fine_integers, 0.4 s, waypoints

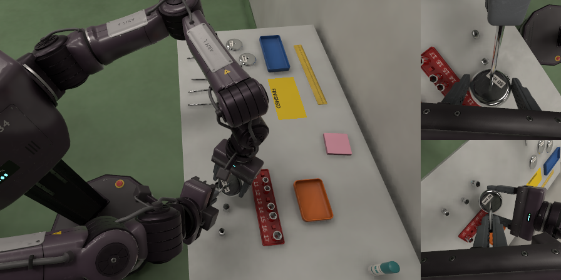R 519 197 1047, 0 65 -76, -16 75 64, 5. L 520 275 958, 1 -25 -97, -100 0 -1, 69. Camera 632 39 1623, -30 41 -86, 82 58 -1
51920,19671,104718,-2283,28853,10589,488,51995,27498,95830,20851,-20961,2719,6933

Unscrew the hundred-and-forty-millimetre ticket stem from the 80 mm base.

51881,19636,104831,-2253,28880,10574,1588,51998,27548,95821,20875,-20939,2680,5942
